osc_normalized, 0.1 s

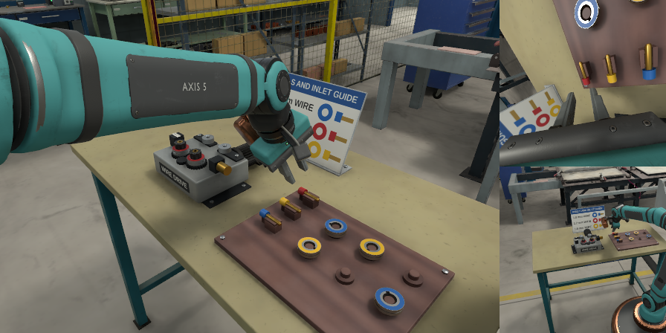R 567 215 74, 45 8 -89, -89 -6 -45, 28. Camera 174 -250 443, 45 74 -51, 85 -53 -2

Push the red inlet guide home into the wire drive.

[0.000, 0.000, 0.000, -0.004, -0.001, 0.004, 0.50]
